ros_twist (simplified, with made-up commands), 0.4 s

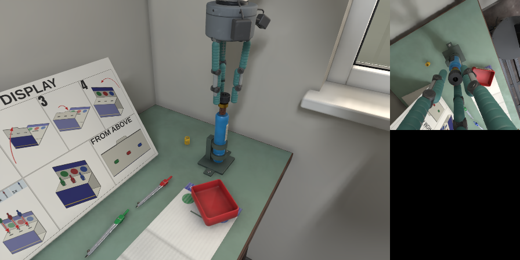R 554 -226 994, 0 0 -100, -96 -26 0, 35. Base. Camera 323 268 1258, 44 -70 -56, -84 -54 2

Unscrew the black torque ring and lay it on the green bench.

twist: {linear: {x: 0.001, y: 0.004, z: -0.001}, angular: {x: 0.00, y: 0.00, z: -2.05}}
gripper: {position: 0.035}
cmd_vel: {linear: {x: 0.000, y: 0.000}, angular: {z: 0.000}}
